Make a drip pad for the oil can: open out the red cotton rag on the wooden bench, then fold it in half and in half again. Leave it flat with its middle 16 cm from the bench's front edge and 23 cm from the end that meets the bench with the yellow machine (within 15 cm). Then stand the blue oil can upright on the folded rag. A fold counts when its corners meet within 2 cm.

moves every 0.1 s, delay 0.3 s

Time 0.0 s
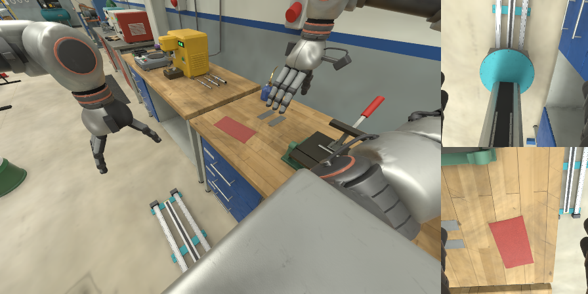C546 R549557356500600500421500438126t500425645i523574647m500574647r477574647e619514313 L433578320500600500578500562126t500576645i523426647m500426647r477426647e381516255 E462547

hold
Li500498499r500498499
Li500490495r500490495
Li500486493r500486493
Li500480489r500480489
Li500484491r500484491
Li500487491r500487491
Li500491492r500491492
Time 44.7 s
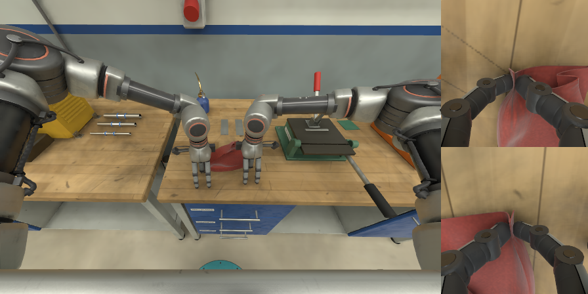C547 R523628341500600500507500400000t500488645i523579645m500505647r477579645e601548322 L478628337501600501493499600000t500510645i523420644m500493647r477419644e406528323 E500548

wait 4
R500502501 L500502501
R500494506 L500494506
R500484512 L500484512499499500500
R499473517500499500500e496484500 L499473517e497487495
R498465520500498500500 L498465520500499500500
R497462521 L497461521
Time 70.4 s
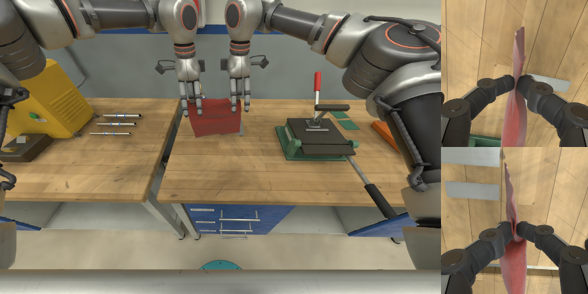C548 R510572380500600500513500401000t500491646i523577645m500509647r477578645e572526326 L470572375500600500487500599000t500511645i523422645m500493646r477423645e409514317 E500548

R500501501
hold
hold
hold
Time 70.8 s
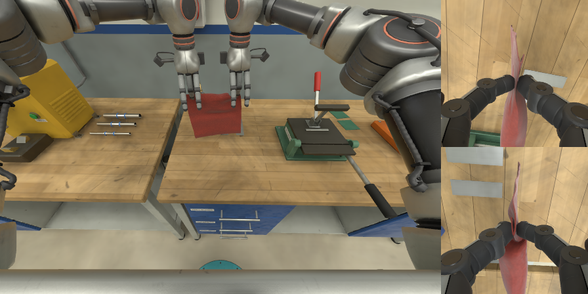C548 R509570381500600500513500401000t500491646i523577645m500509647r477578645e569525325 L469570376500600500488500599000t500511645i523422645m500493646r477423645e411512317 E500548

hold
hold
hold
hold
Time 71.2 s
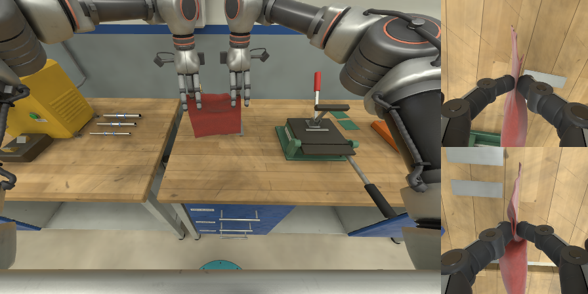C548 R509570382500600500513500401000t500491646i523577645m500509647r477578645e569525325 L469570376500600500487500599000t500511645i523422645m500493646r477423645e410512317 E500548

hold
hold
hold
hold
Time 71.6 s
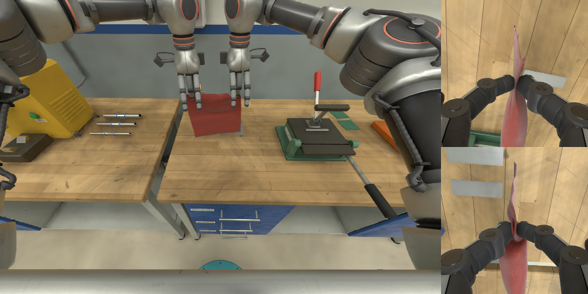C548 R509570382500600500513500401000t500491646i523577645m500509647r477578645e569525325 L469570376500600500487500599000t500511645i523422645m500493646r477423645e411512317 E500548

hold
hold
hold
hold
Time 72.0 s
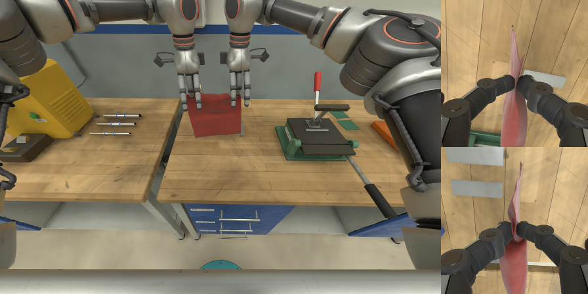C548 R509570382500600500513500401000t500491646i523577645m500509647r477578645e569525325 L469570376500600500487500599000t500511645i523422645m500493646r477423645e410512317 E500548

R499511493500499500500 L500511491500499500500
R498522486500498500500 L499522481500497500500
R499528481500496500500 L499528475500496500500
R499531478500496500500 L499531472500496500500
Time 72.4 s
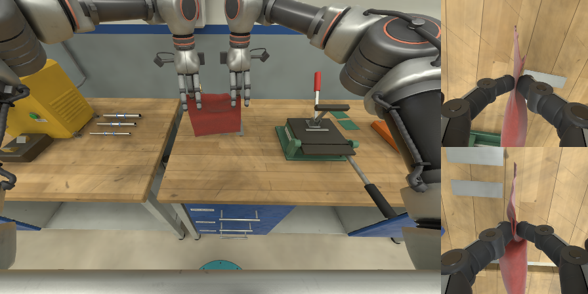C548 R509570381500600500513500401000t500491646i523577645m500509647r477578645e569525325 L469570376500600500487500599000t500511645i523422645m500493646r477423645e410512317 E500548

R500532476500497500500 L500532471500497500500
R502531475500498500500 L501531471500498500500
R504532473e518509498 L503531471e492503499
R505531472499499500500e518509498 L505531471499499500500e496503500
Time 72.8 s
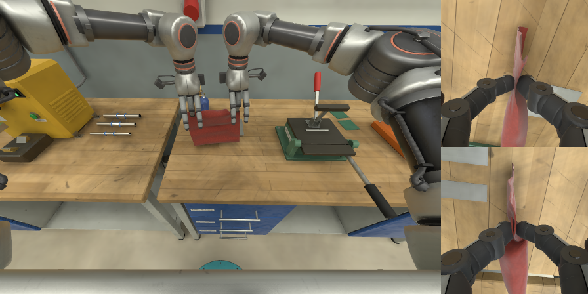C548 R509583372501600501518501402000t500491646i523577645m500509647r477578645e576529326 L469583365500600501482499598000t500511645i523422645m500493646r477423645e403514316 E500548

R506530472e517511498 L506531471e499505502
R508531472e517512497 L507531471e501506503
R508531472e517511497 L508530471
R508530471499499501500 L508529471499499499500
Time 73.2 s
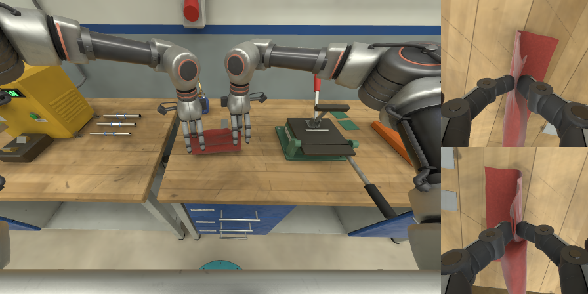C548 R510597360501600501520501402000t500491646i523577645m500509647r477578645e584533325 L471597352500600501480499598000t500511645i523422645m500493646r477423645e400515315 E500548

R508530470 L508530471
R507530471 L507531471500500500500
R506529472 L506528472
R506526474 L505526474
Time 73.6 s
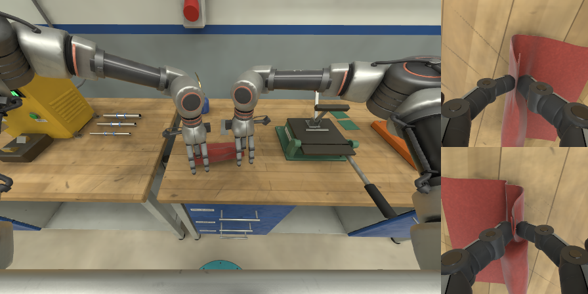C548 R514611348500600501521501402000t500491646i523577645m500509647r477578645e592539324 L474611339500600501479500598000t500511645i523422645m500493646r477423645e401518317 E500548

R505521478 L504522478
R503516484 L503516483
R502509491 L502508491
hold
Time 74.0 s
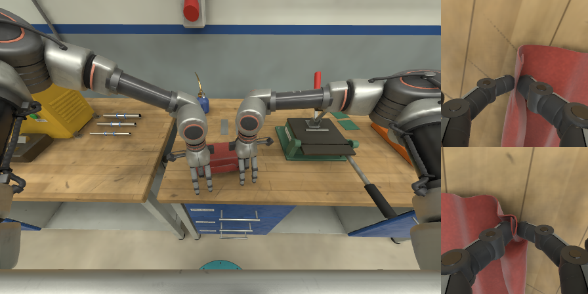C548 R517623336500600501521501402000t500491646i523577645m500509647r477578645e596544323 L477623327500600501479499598000t500511645i523422645m500493646r477423645e406521320 E500548

L500500500
hold
Rt500515493 Li500500499
Rt500506496i500507497m500488494r500507497 Lt500494496i500494496m500510495r500493497
Rt500491499i500517491m500506499r500517490 Lt500508499i500486492m500492499r500483491
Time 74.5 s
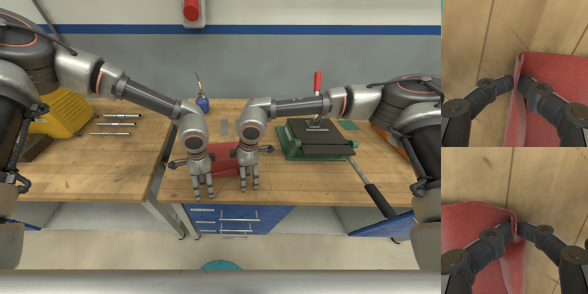C548 R518626332500600500521500402000t500491646i523577645m500509647r477578645e597546323 L478626324500600501479499598000t500511645i523422645m500493646r477423645e408522321 E500548

Rt500481499i500520489m500518500r500518489 Lt500517500i500481489m500480501
Rt500479499i500516489m500521500r500514490 Lt500519500i500483489m500477501r500487491
Rt500484500i500510492r500512491 Lt500514500i500487490m500483501r500491493
Ri500504497m500507500 Lt500507500m500493500r500492493
Rt500497500i500506495 Lr500493494
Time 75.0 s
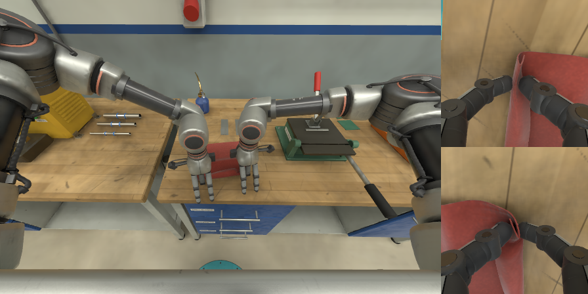C548 R518626332500600500521500402009t500486645i523591638m500512646r477590639e597546323 L478626324500600501479499598010t500516644i523411639m500488645r477409639e408523321 E500548

Ri500504496
Ri500503497
hold
hold
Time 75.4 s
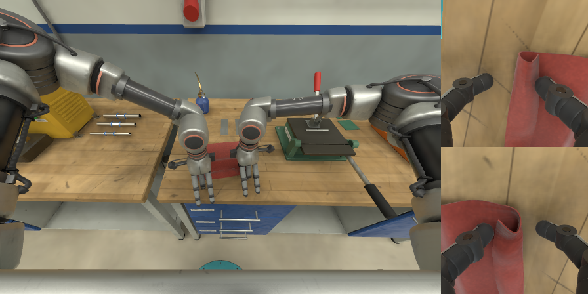C548 R518626332500600500521500402039t500471645i523600632m500528646r477602630e597546323 L478626324500600501479499598039t500529645i523398630m500472646r477400631e408523321 E500548

R500500499 L500500499
R501500495 L501500495
R503500490 L502501489
R503500487 L502501487
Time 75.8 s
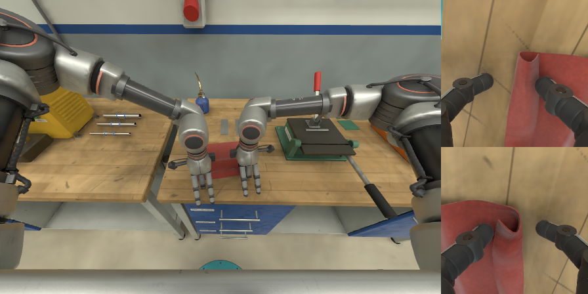C548 R518626332500600500521500402039t500471645i523602629m500528646r477602629e597546323 L478626324500600501479499598039t500529645i523398629m500472646r477398629e408523321 E500548

R503500487 L502500486
R503501487 L502500487
R504501487e502496499 L502500487e507495499
R504501487 L503500487e509494499
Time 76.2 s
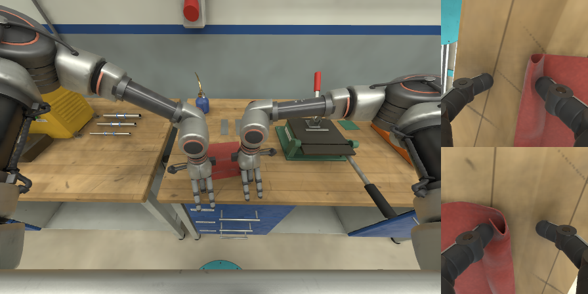C548 R519626328500600500521500402039t500471645i523602629m500528646r477602629e598546322 L478626319500600501479499598039t500529645i523398629m500472646r477398629e409522321 E500548

R503498488 L502499487
R503489493 L501490492
R503480499 L499480497
R502472503 L495472503
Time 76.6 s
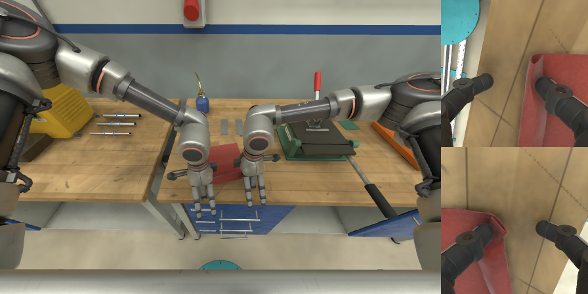C548 R520626322500600500521500402039t500471645i523602629m500528646r477602629e600545322 L480626313500600501479499598039t500529645i523398629m500472646r477398629e412519321 E500548

R501468508500501499500 L491468508500501500500
R500472519500502499500 L488472518500502500500
R500479529500502500500 L486480529499502500500
R500486535500502500500 L486486536499502500500
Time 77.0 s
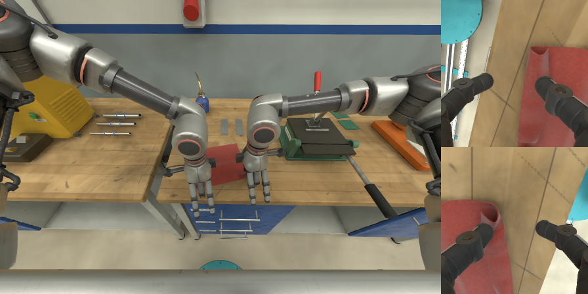C548 R521616322500600500521500402039t500471645i523602629m500528646r477602629e602540320 L478616313500600501479499598039t500529645i523398629m500472646r477398629e409515318 E500548

R500491537500502500500 L487491538500502500500
R500495537e493498503 L487495539e490504498
R500497534501501500500 L487497536501501501500e494505500
R500498521501501500500 L492498522e495503500
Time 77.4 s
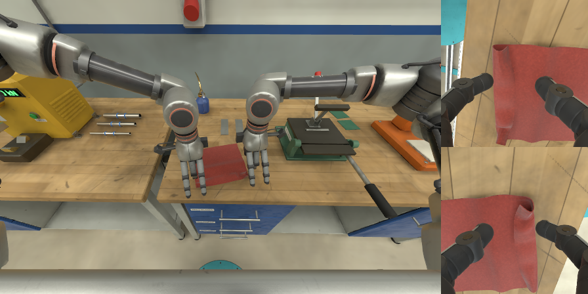C548 R521608335500600500518500402039t500471645i523602629m500528646r477602629e602537319 L472608325501600500483500598039t500529645i523398629m500472646r477398629e398514314 E500548

L497500507
R500500500
hold
hold
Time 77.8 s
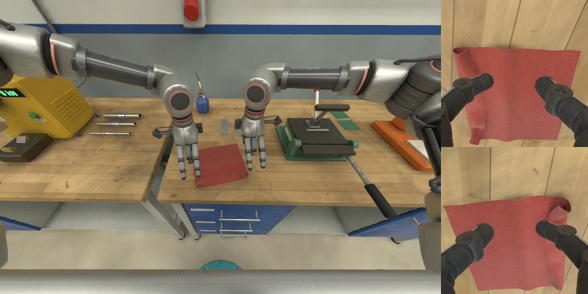C548 R521607346500600500516500401039t500471645i523602629m500528646r477602629e599537320 L468607338500600500484500599039t500529645i523398629m500472646r477398629e395517314 E500548

hold
R491514497500499500500 L508514496500499500500
R483528494500497500500 L515528493499497500500
R485534495500497500500 L514533494499497500500
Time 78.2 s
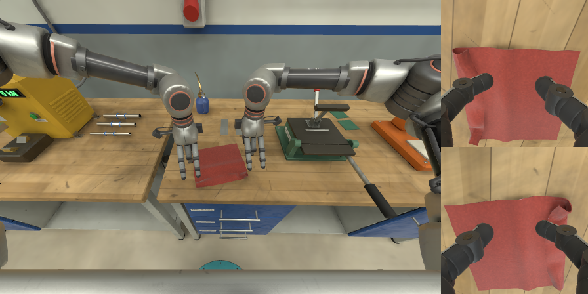C548 R521607346500600501516501401039t500471645i523602629m500528646r477602629e599537321 L468607338500600501484499599039t500529645i523398629m500472646r477398629e395517314 E500548

R489533497500497500500 L510532496500497499500
R494528498 L505528497500498499500
R498522498500499500500 L502522498
R500516499 L500517500
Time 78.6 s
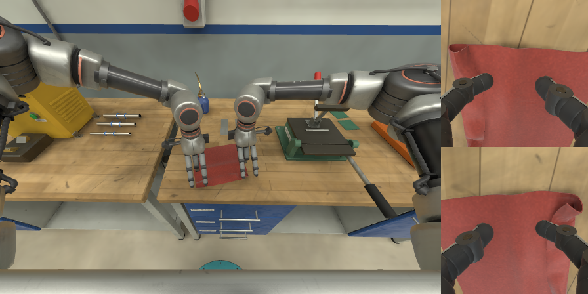C548 R516618344501600500520500402039t500471645i523602629m500528646r477602629e594541323 L473618335500600500480500598039t500529645i523398629m500472646r477398629e401521318 E500548

R501513500 L500513500
R500507500 L500507500
Le503498500
Lm500499501
